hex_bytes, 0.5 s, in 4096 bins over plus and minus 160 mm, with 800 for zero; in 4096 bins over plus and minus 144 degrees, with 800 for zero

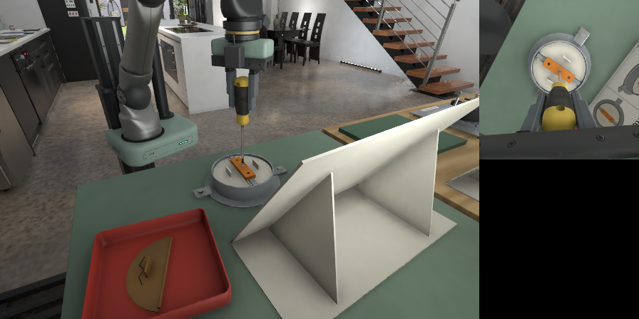R 4 178 519, 0 100 0, 91 0 -42, 33. Base. Camera 388, 0 52 85, 100 1 0

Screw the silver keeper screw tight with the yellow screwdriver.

7ED80380780280446CCA1800800800
